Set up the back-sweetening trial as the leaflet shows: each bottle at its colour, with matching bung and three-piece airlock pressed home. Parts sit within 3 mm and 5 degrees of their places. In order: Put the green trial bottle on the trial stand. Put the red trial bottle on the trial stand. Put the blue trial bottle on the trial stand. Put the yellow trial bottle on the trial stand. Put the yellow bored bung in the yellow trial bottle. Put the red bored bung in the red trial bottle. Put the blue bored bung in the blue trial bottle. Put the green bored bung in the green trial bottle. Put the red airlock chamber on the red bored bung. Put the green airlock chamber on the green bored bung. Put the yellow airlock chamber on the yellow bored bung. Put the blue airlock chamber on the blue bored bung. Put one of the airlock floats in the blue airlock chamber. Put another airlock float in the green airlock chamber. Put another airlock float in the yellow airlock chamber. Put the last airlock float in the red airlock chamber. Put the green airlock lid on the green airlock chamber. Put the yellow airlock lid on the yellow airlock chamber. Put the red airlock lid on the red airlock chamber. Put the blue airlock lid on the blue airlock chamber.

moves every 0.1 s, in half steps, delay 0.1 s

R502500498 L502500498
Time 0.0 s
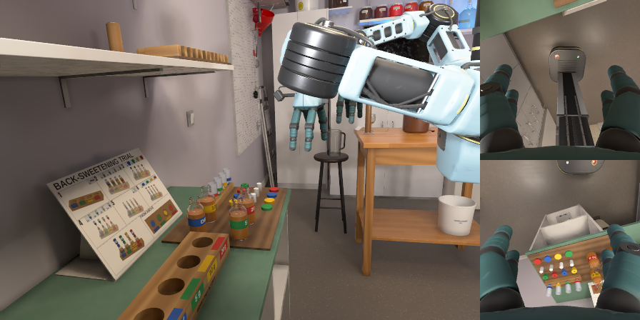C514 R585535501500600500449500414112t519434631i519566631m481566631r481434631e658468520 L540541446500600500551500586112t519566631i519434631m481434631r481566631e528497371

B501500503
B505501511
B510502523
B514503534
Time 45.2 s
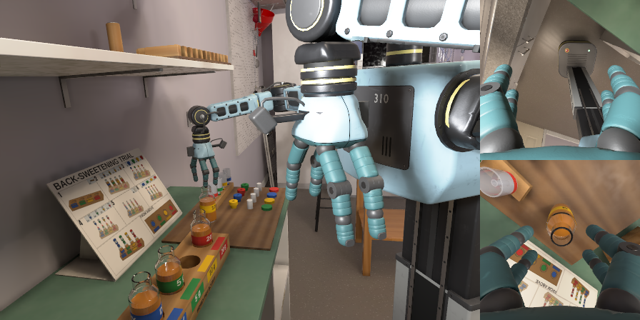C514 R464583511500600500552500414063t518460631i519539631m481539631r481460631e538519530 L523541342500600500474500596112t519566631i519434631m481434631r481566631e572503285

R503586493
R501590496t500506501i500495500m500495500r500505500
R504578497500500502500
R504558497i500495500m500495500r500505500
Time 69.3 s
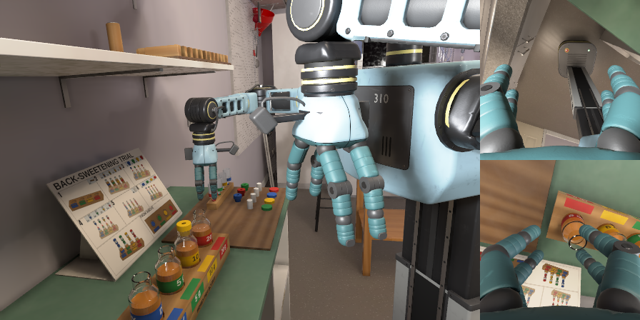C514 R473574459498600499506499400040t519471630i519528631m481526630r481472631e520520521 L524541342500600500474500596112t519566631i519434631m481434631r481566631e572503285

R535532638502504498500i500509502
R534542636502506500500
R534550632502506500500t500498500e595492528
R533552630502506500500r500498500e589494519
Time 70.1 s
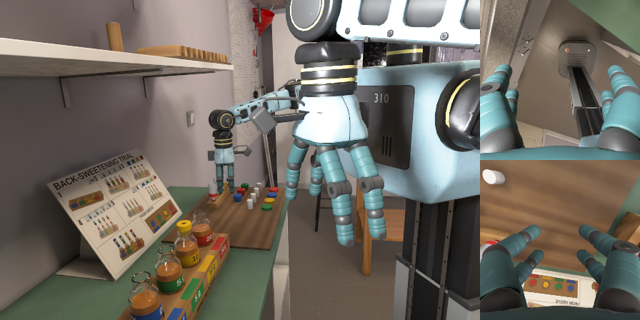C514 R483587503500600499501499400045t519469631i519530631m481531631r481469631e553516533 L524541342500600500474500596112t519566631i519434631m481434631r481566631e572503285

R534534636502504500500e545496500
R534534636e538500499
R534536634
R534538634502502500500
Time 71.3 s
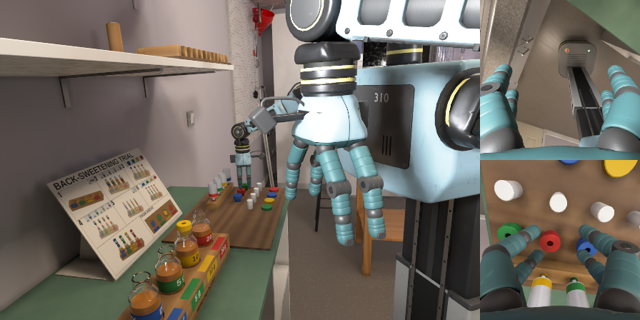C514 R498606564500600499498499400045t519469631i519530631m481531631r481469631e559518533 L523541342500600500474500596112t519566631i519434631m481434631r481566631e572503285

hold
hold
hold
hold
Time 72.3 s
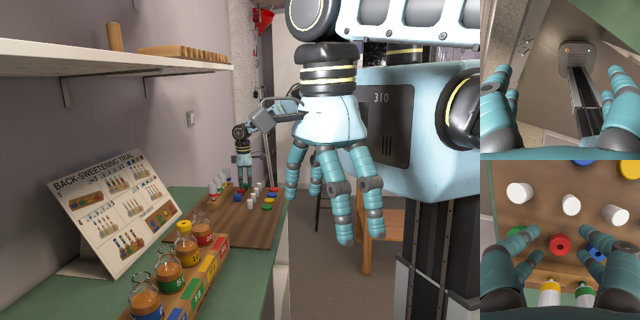C514 R499607567500600500498500400045t519469631i519530631m481531631r481469631e558518533 L523541342500600500474500596112t519566631i519434631m481434631r481566631e572503285

R502514500
R502530500
R500536500
R502530498t500506500i500494500m500494500r500506500
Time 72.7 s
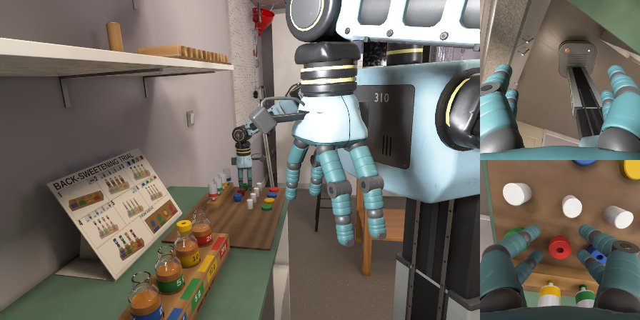C514 R499610567500600499498499400045t519469631i519530631m481531631r481469631e557519533 L524541342500600500474500596112t519566631i519434631m481434631r481566631e572503285

R502520500502502502500t500503499i500495499m500495499r500505499
Rt500513496i500479494m500480494r500521494
R504504497t500505500i500495500m500495500r500506500
R502500498500500500500i500497501m500501501r500500501
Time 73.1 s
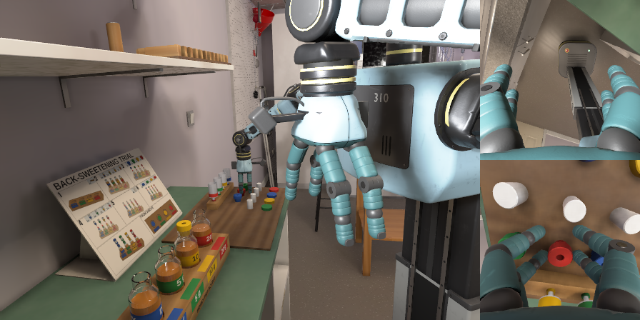C514 R498614567500600500498500400025t519478629i519519629m481522630r481478630e555519533 L523541342500600500474500596112t519566631i519434631m481434631r481566631e572503285

Rt500501502m500503501r500497501
Rt500507498i500488496m500487496r500514496
Rt500520492i500470486m500468487r500532486
Rt500526487i500462476m500459477r500541476
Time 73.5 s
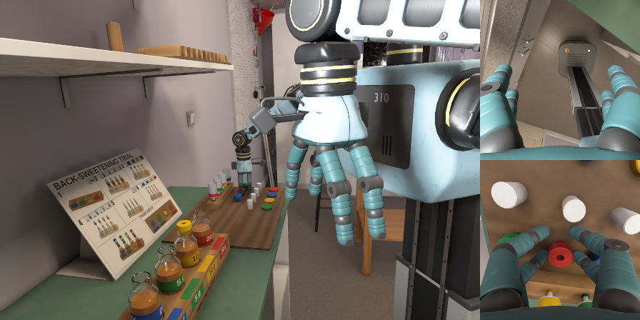C514 R498614567500600500498500400015t519483630i519514629m481522630r481478631e555519533 L523541342500600500474500596112t519566631i519434631m481434631r481566631e572503285

Rt500515493i500478487m500465483r500535482
Rt500489505i500519507m500499501r500501501
Rt500488505r500500501
R504496499m500499501r500500501
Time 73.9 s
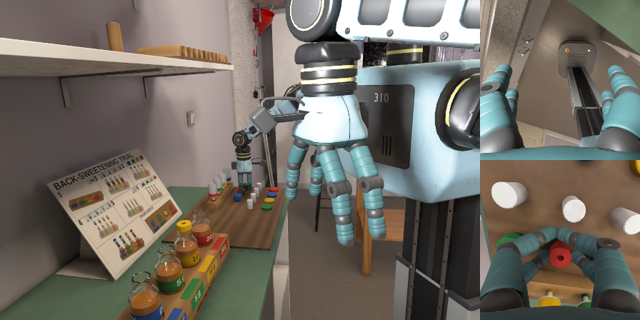C514 R498614567500600500498500400003t519487629i519507626m481521631r481479631e555519533 L524541342500600500474500596112t519566631i519434631m481434631r481566631e572503285

R502488498r500502500
R503476495t500499500r500503500
R497460476m500496500
R493446452t500501500m500495499r500505499e539492501
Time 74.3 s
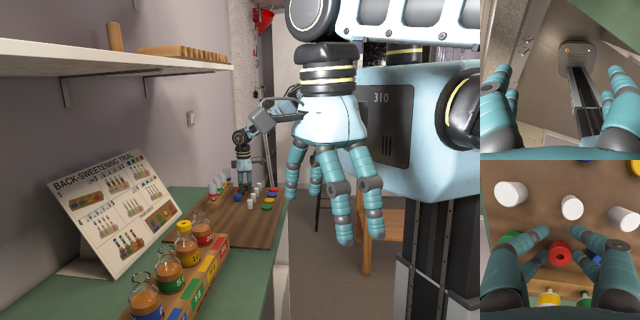C514 R498612566500600500498500400024t519480631i519520631m481523632r481477632e555519533 L523541342500600500474500596112t519566631i519434631m481434631r481566631e572503285

R487438421
R480434398m500494498r500506498
R477434382
R475436372m500493498r500507498
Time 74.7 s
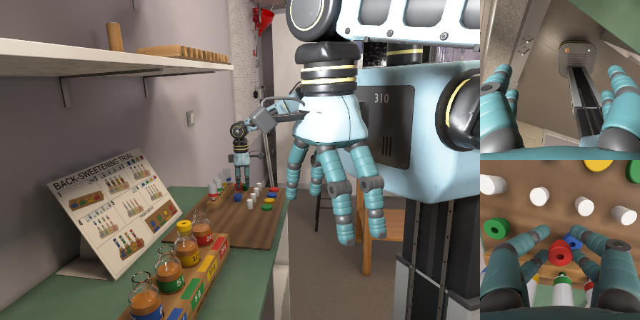C514 R496602554500600500498500400023t519480631i519520631m481522632r481478632e562517533 L524540342500600500474500596112t519566631i519434631m481434631r481566631e572503285

R475440368498498500500
R474442366r500508498e500498500
R474446366498496500500m500492498
R472452365498496498500r500509498
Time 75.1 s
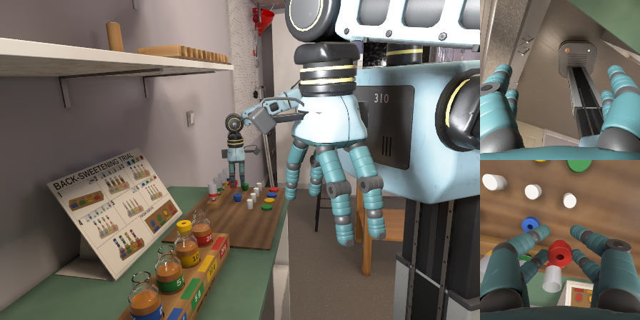C514 R491593533500600501498501400023t519480631i519520631m481522632r481478632e564514533 L523541342500600500474500596112t519566631i519434631m481434631r481566631e572503285

R471458363498496498500m500491497r500509497
R471466359498494498500
R471470359498494500500r500510497
R471470359498492500500m500490497
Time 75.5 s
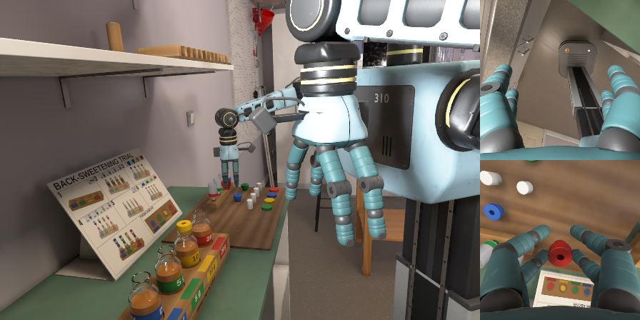C514 R486586511500600501501501400023t519480631i519520631m481522632r481478632e559515533 L523541342500600500474500596112t519566631i519434631m481434631r481566631e572503285

R471468359r500510497
R471464359498494500500
R471462361498494500500m500489497r500511497
R471460363
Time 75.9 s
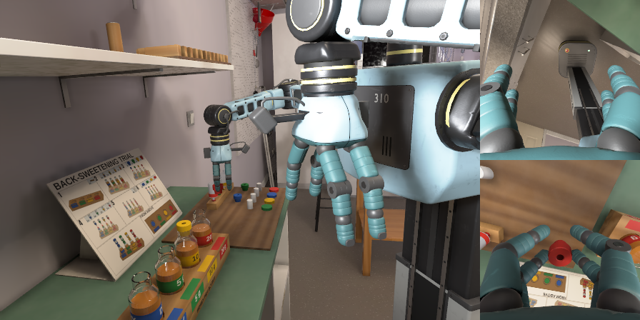C514 R480581488500600501504501400023t519480631i519520631m481522631r481478631e545517532 L524541342500600500474500596112t519566631i519434631m481434631r481566631e572503285

R471464363r500511496
R473470363m500488496r500512496
R475484368e391510440
R477496380e402506437
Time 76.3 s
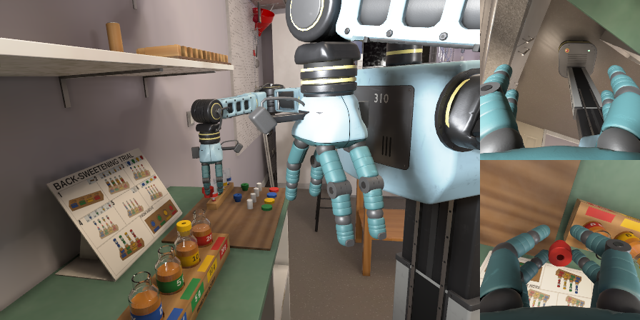C514 R475575466500600501506501400023t519480631i519520631m481521631r481479631e527520526 L523541342500600500474500596112t519566631i519434631m481434631r481566631e572503285

R481506400m500487496r500512496
R485510421r500513496
R492508451
hold
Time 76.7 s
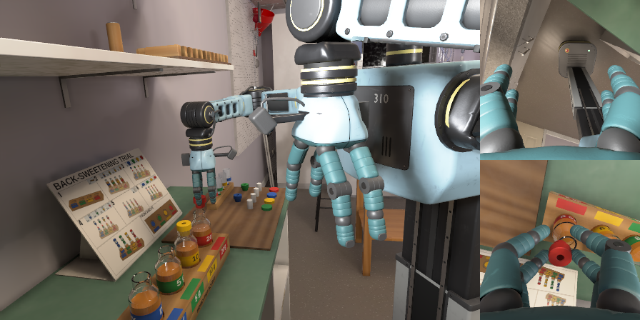C514 R472576450501600501506500400023t519480631i519520631m481521631r481479631e513521516 L523541341500600500474500596112t519566631i519434631m481434631r481566631e572503285

R500500492m500486496
Rr500514496
hold
Rm500485495
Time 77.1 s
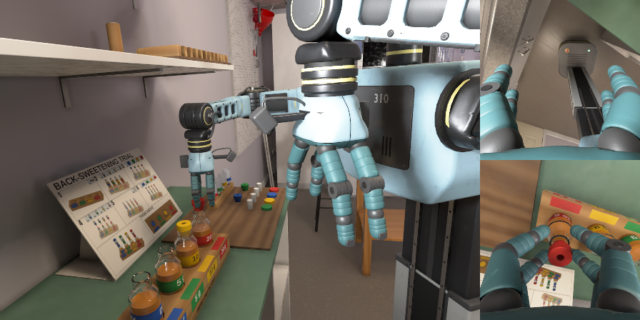C514 R471577448500600500506500400023t519480631i519520631m481522632r481479631e510521514 L524541342500600500474500596112t519566631i519434631m481434631r481566631e572503285

Rr500515495
Rm500484495
R503500504r500516495
hold
Rm500483494
Rr500517494
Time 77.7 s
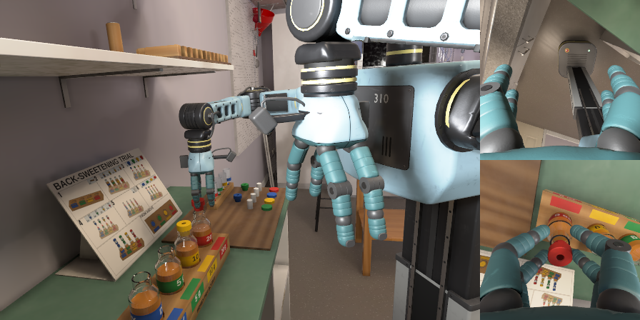C514 R471577448500600500506500400023t519480631i519520631m481522632r481478632e511521514 L524541342500600500474500596112t519566631i519434631m481434631r481566631e572503285

Rm500482494
R502498500r500518494
hold
R502500500m500481494
R502504500498498500500m500481493r500519493
R502506500
R502510500m500480493
R502510500r500520493
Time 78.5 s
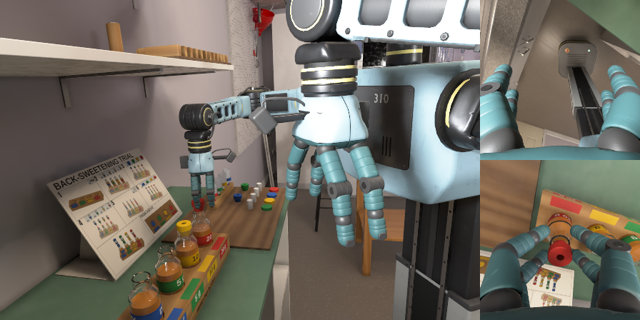C514 R471577448500600499507499400023t519480631i519520631m481522632r481478631e511521514 L524541342500600500474500596112t519566631i519434631m481434631r481566631e572503285

R502512500
R502512502
R502512502m500479492r500521492
R502512502
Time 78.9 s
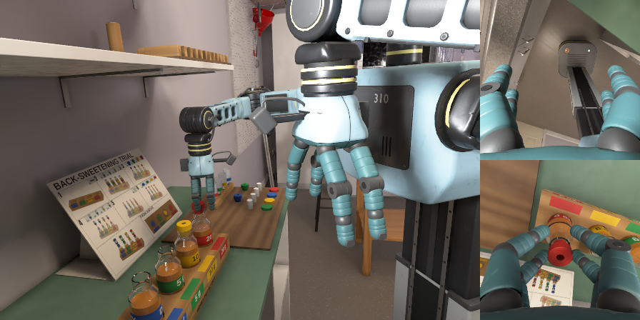C514 R471579448500600499507499400023t519480631i519520631m481521632r481478632e511522514 L524541342500600500474500596112t519566631i519434631m481434631r481566631e572503285

R502512500
R502510500m500478492r500522492
hold
Rm500478491
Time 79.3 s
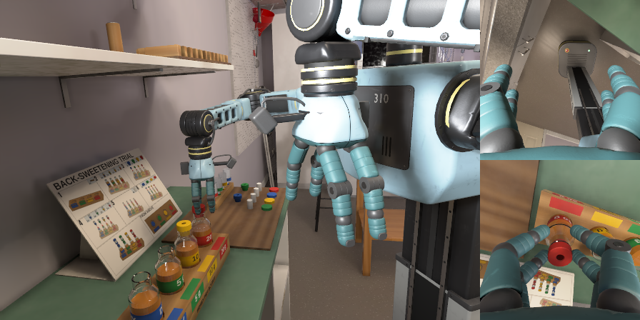C514 R471582448500600499507499400023t519480631i519520631m481521632r481479631e511522514 L524541342500600500474500596112t519566631i519434631m481434631r481566631e572503285

Rr500523491
Rm500477491
hold
Rm500477491
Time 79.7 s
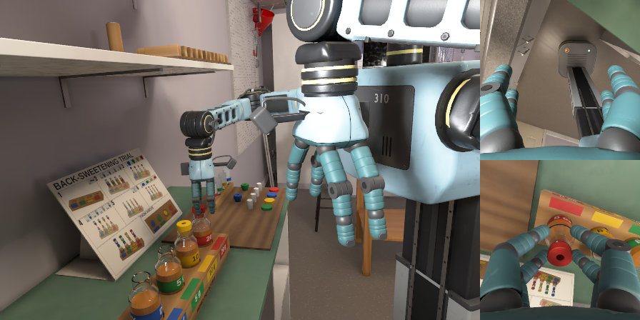C514 R471582448500600499507499400023t519480631i519520631m481521631r481478631e511523514 L524541342500600500474500596112t519566631i519434631m481434631r481566631e572503285

R502504500r500524491
R502510500m500476490
R502514502
R502516502r500525490
R502516502
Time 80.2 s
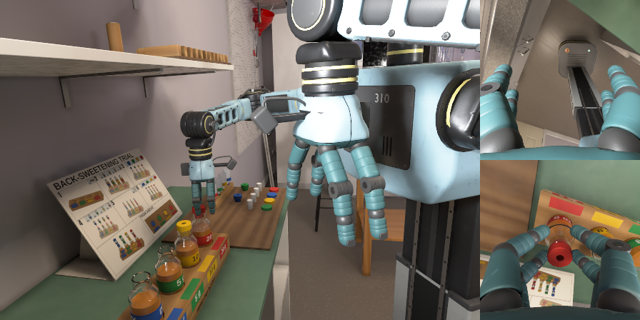C514 R471582448499600499507499400023t519480631i519520631m481521631r481478631e511523514 L524540342500600500474500596112t519566631i519434631m481434631r481566631e572503285

Rt500493500i500506500m500482492r500519492
R500504502t500481500i500518500m500495496r500506496
R502496502t500480500i500520500m500502498r500500497
Ri500515500m500505499r500496499
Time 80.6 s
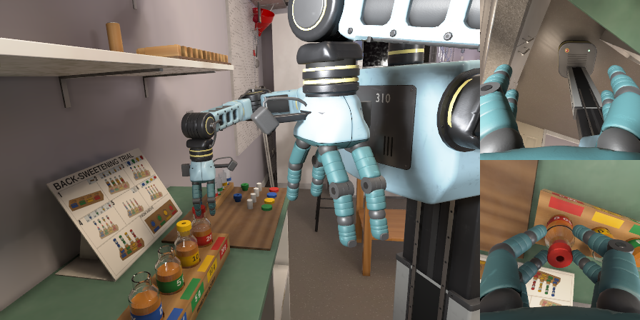C514 R471583448499600499507499400037t519473631i519526631m481522630r481478630e511523514 L524541341500600500474500596112t519566631i519434631m481434631r481566631e572503285

R502494500m500507500r500493500
Rm500510501r500491501
Rm500513502r500486502
Rm500512502r500488502
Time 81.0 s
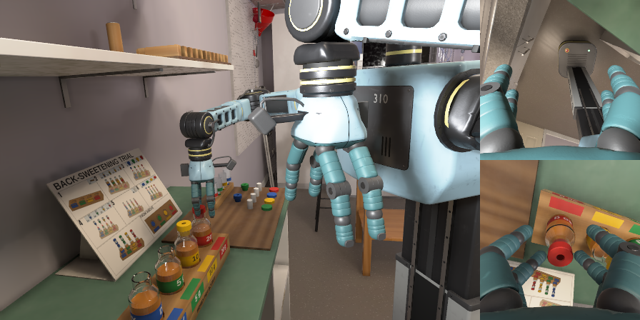C514 R471582448500600499507499400065t519459631i519540631m481529629r481472629e511523514 L523541342500600500474500596112t519566631i519434631m481434631r481566631e572503285

Rr500491501
Rr500495500
Rm500502500
hold
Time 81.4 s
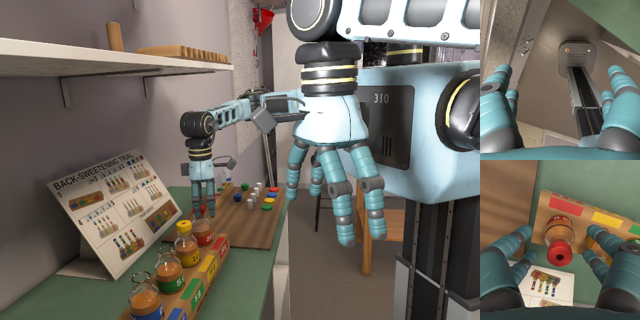C514 R471582448500600499507499400065t519459631i519540631m481540631r481460631e511523514 L524541342500600500474500596112t519566631i519434631m481434631r481566631e572503285

hold
R502484502
R503470504
R506458521
R512454542t500505500i500495500m500495500r500505500
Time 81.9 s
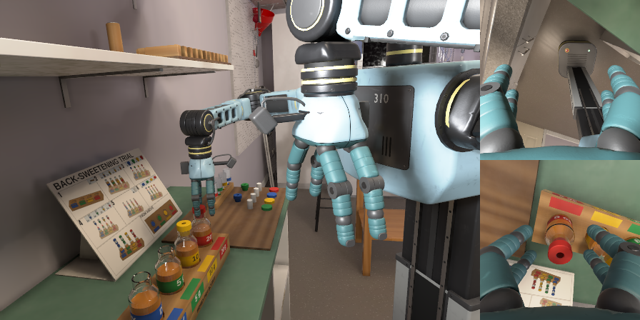C514 R471580448500600499507499400065t519459631i519540631m481541631r481459631e511522514 L524541342500600500474500596112t519566631i519434631m481434631r481566631e572503285

R521460575500502500500
R526470605500504500500t500505500i500495500r500505500
R532488624500506500500t500505500i500495500m500495500r500505500
R534506632502508500500t500505500i500495500m500495500r500505500
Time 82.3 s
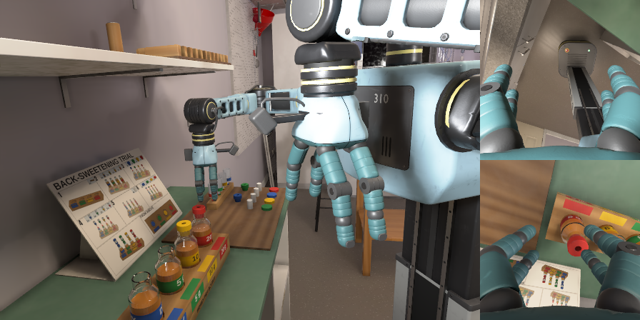C514 R473574458500600499506499400056t519464631i519536631m481537631r481463631e519520521 L523541341500600500474500596112t519566631i519434631m481434631r481566631e572503285

R534526634502510500500t500501500i500498500m500498500r500502500
R531540630502512500500t500509499i500487498m500487498r500513498
R531552626502514500500t500501500i500499500m500499500r500501500
R532558624502516500500t500508499i500488498m500488498r500512498e588492522
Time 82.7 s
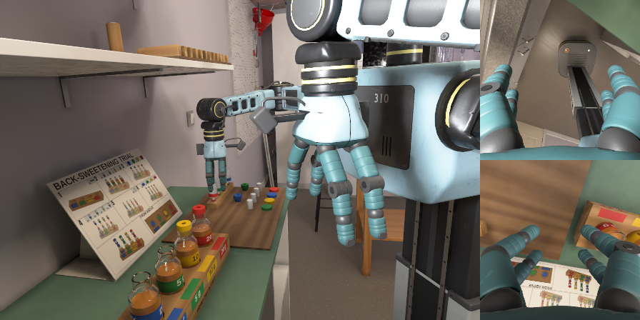C514 R478577480499600498501498400046t519469631i519531631m481531631r481469631e537518530 L524541342500600500474500596112t519566631i519434631m481434631r481566631e572503285

R533558626502518500500t500497501i500504501m500503501r500497501e580494513
R533556626502518500500e571496509
R533554628502518500500t500496500m500506501r500494501
R533550628502516500500
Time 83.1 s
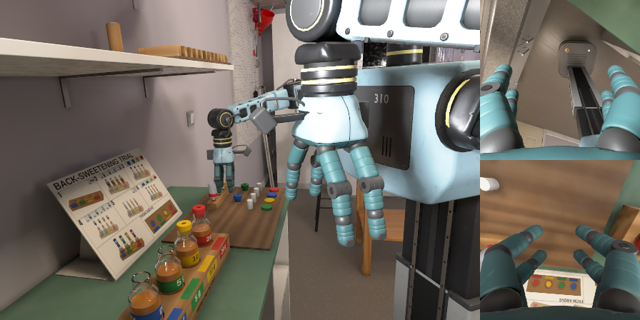C514 R483586500500600499491499400042t519470631i519528631m481528631r481472631e551516533 L524541342500600500474500596112t519566631i519434631m481434631r481566631e572503285

R533548628502514500500
R533548628502510500500
R533550628502508500500
R533550626e514500499
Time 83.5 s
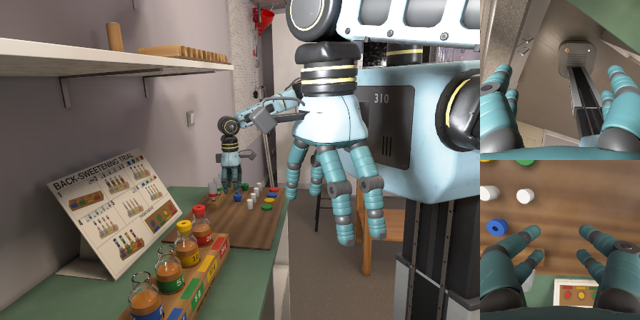C514 R488595521500600499483499401046t519469631i519531631m481531631r481469631e559515533 L524541342500600500474500596112t519566631i519434631m481434631r481566631e572503285

R531548618504504501500e508508500
R527544607
R523536587
R517528568
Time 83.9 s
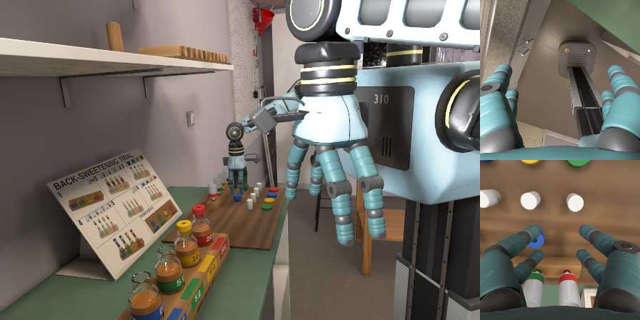C514 R492603541500600499481499402046t519469631i519531631m481531631r481469631e561515533 L523540342500600500474500596112t519566631i519434631m481434631r481566631e572503285

R512516542
hold
hold
R502500500500500500500
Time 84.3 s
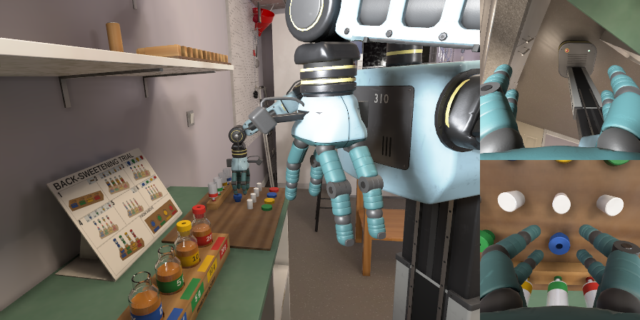C514 R495607550500600500481500402046t519469631i519531631m481531631r481469631e560516533 L523541342500600500474500596112t519566631i519434631m481434631r481566631e572503285

hold
R502498498
hold
R502508500
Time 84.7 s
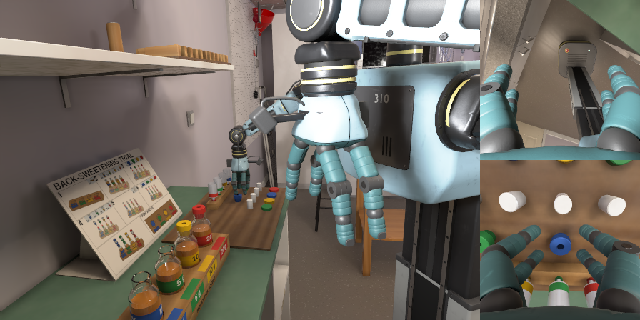C514 R495607550500600500481500402046t519469631i519531631m481531631r481469631e560516533 L523541342500600500474500596112t519566631i519434631m481434631r481566631e572503285

R504524499
R502534500
R502534498
R502526500t500511500i500489500m500489500r500511500
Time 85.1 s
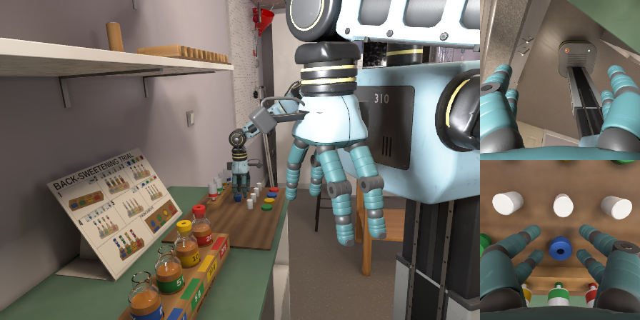C514 R495611550500600500481500402046t519469631i519531631m481531631r481469631e558516533 L524541342500600500474500596112t519566631i519434631m481434631r481566631e572503285

Rt500507499i500488498m500488498r500512498
R504506497t500503500i500496500m500496500r500504500
Rt500504500i500496500m500499500
Rt500511497i500484495m500481494r500518494
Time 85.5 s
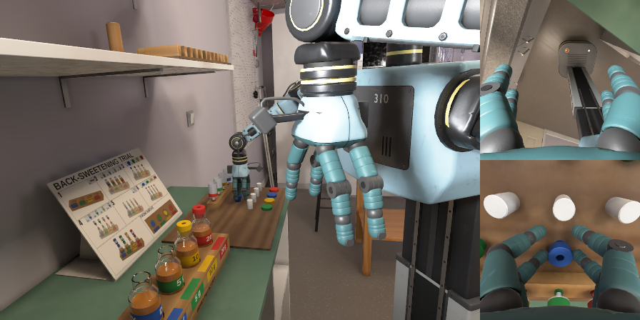C514 R495614550500600500481500402031t519476631i519523631m481524631r481475631e556517533 L523541342500600500474500596112t519566631i519434631m481434631r481566631e572503285

R502500500t500523491i500467484m500465483r500535484
Rt500526487i500461475m500457473r500544474
Rt500514493i500478486m500463479r500538479
Rt500488506i500518508m500499501r500502501
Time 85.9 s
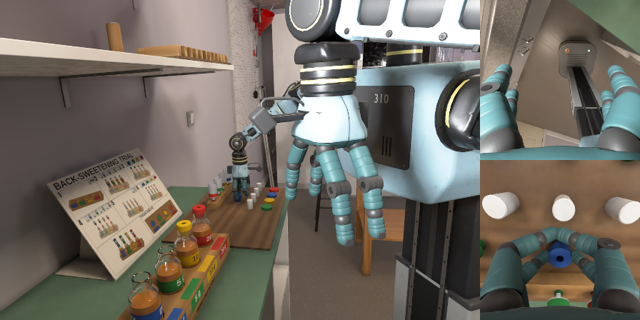C514 R494614550500600500481500402000t519492625i519502623m481520630r481480630e556517533 L523541342500600500474500596112t519566631i519434631m481434631r481566631e572503285

Ri500519508
hold
hold
R502488498m500496500r500504500
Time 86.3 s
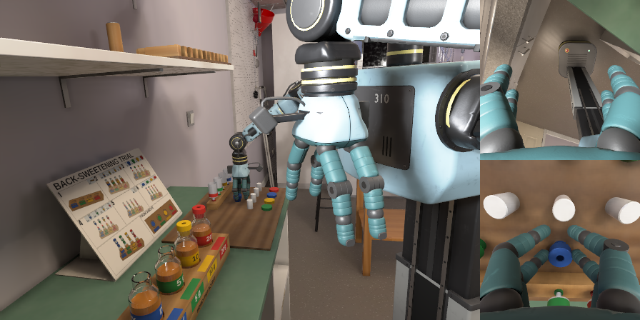C514 R495614550500600500481500402022t519481631i519518630m481523632r481477632e556517533 L524541342500600500474500596112t519566631i519434631m481434631r481566631e572503285

R501476494m500495500r500505500
R496460470i500500501r500506499
R489450441m500494499e522494500
R482444408i500499500m500493498r500507498e516494499
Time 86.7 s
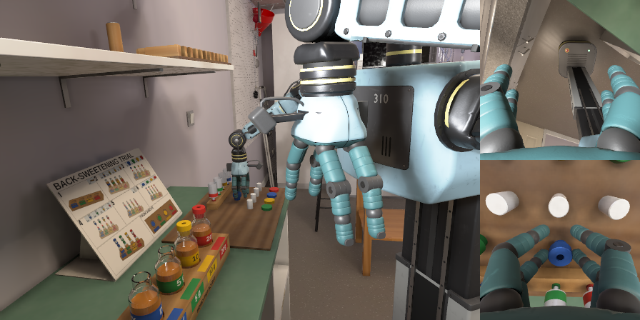C514 R494610548500600500481500402024t519480631i519520631m481523633r481477633e558516533 L523541342500600500474500596112t519566631i519434631m481434631r481566631e572503285

R476444385r500508498e510498500
R473444371m500492497r500508497
R470444365m500492497r500509497
R470444363498498500500m500491497
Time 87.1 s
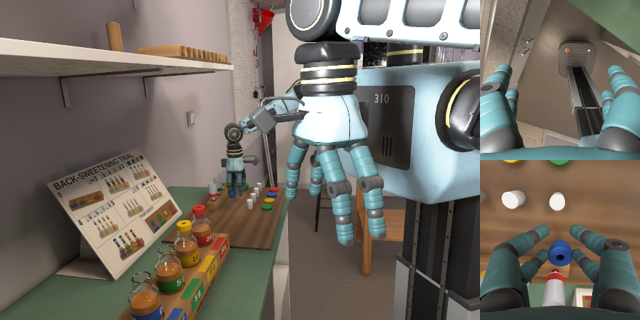C514 R490601530500600501481501402023t519480631i519519631m481523632r481478632e560515533 L523540342500600500474500596112t519566631i519434631m481434631r481566631e572503285

R471446363m500490497r500509497
R471446361498496500500
R471446361m500489497r500510497
R469444361500496500500
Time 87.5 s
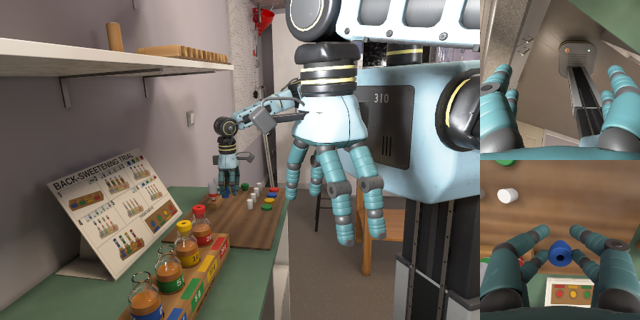C514 R484592508500600500482500402023t519480631i519519631m481522632r481478632e555515533 L524541342500600500474500596112t519566631i519434631m481434631r481566631e572503285

R469444361r500511497
R471442363498494500500m500488496r500511496
R472442365498494500500
R472440365498490500500m500487496r500512496
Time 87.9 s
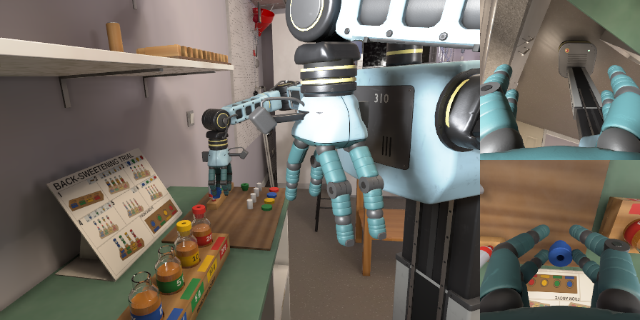C514 R479583486500600501484501401023t519480631i519519631m481522632r481478631e542517531 L523541342500600500474500596112t519566631i519434631m481434631r481566631e572503285

R471442363498488500500
R471448361498484500500m500487496r500513496e383506441
R471458359498484500500e384502427
R470470357500484500500m500486496e386496416
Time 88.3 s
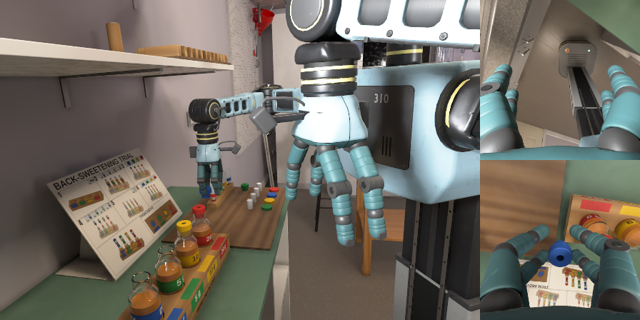C514 R474574463500600500491500400023t519480631i519519631m481522631r481478631e524520524 L524541342500600500474500596112t519566631i519434631m481434631r481566631e572503285

R468482355500484500500r500514496
R470490353500486500500m500485495
R470496353498488500500r500515496
R470500353498490502500
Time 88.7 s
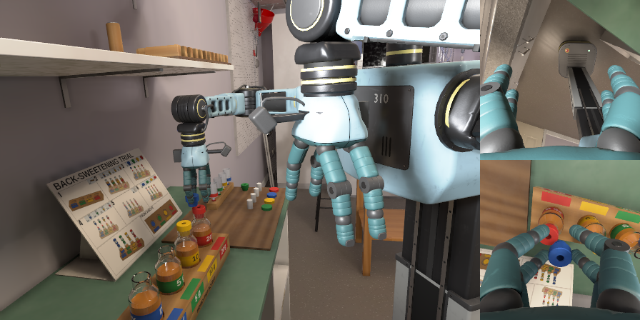C514 R468571440501600501500501400023t519480631i519519631m481521631r481478631e506519509 L523541342500600500474500596112t519566631i519434631m481434631r481566631e572503285

R468502353498490502500m500485495
R468504353498492502500r500516495
R468506355496492503500m500484495
R470512355
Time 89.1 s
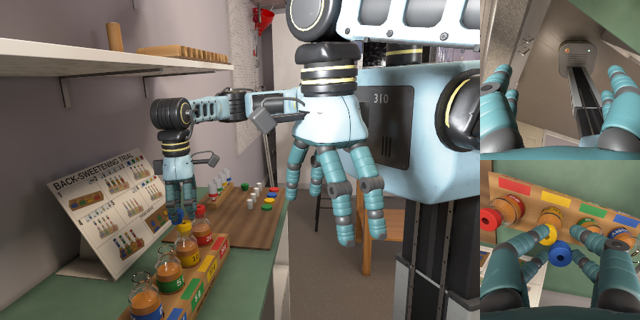C514 R462572416501600501505501400023t519480631i519519631m481521631r481479632e493520488 L524541341500600500474500596112t519566631i519434631m481434631r481566631e572503285

R470516357r500517495
R470518365m500483495
R472518375m500483494r500517494
R476518395r500517494
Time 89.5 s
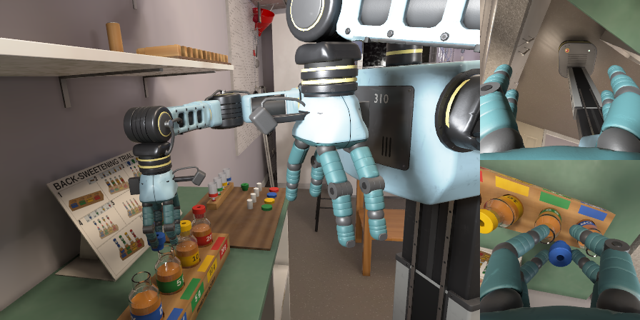C514 R457574392501600501507501400023t519480631i519519631m481521631r481479632e489521464 L524541341500600500474500596112t519566631i519434631m481434631r481566631e572503285

R481516414
R488512447m500482494r500518494
R493506475498500502500
Rr500518493
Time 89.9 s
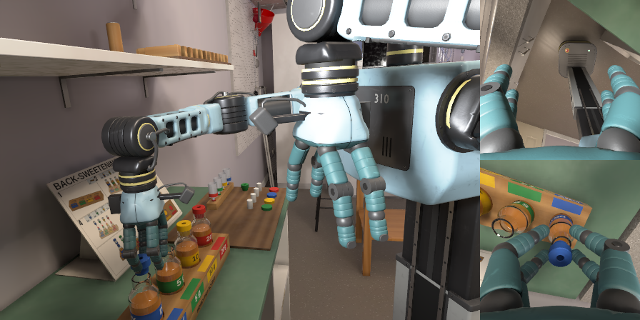C514 R454576378501600500507500400023t519480631i519519631m481521632r481479632e492521446 L524541341500600500474500596112t519566631i519434631m481434631r481566631e572503285

Rm500481493r500519493
hold
Rm500480493
Rr500520492
